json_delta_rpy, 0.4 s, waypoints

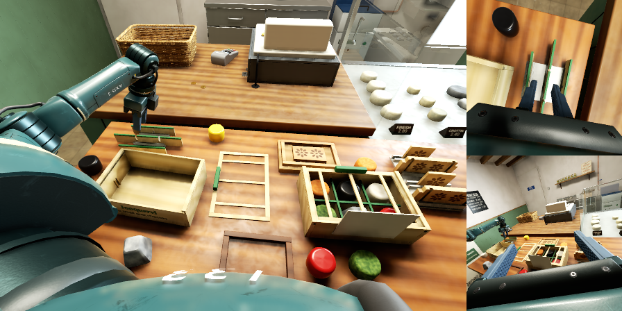R 379 -343 1208, 63 77 -7, 77 -63 -5, 110. L 440 571 966, -13 30 -95, 92 38 -1, 28. Base. Head 30 46. Camera 99 40 1398, 60 35 -72, 50 -87 0

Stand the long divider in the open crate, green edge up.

{"right": {"position": {"x": -0.3, "y": -0.1, "z": 0.2}}, "left": {"position": {"x": 2.0, "y": 1.9, "z": -10.6}, "rotation": {"roll": -0.8, "pitch": -0.2, "yaw": 1.8}}, "base": {"forward": -0.2, "left": -0.2, "turn_left": 0.0}}
